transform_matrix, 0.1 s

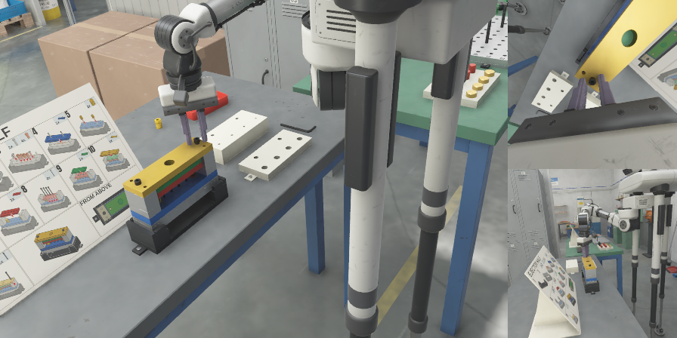R 554 71 162, 0 0 -100, 62 79 0, 22. Base. Camera -157 702 698, 55 -62 -56, -79 -61 -10
matrix: -0.786 0.618 0.000 0.554 0.618 0.786 -0.003 0.071 -0.001 -0.002 -1.000 0.162; gripper: 0.022
base: 0.000 0.000 0.000

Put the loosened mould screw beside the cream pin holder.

matrix: -0.405 0.914 -0.001 0.554 0.914 0.405 -0.002 0.071 -0.001 -0.002 -1.000 0.162; gripper: 0.000
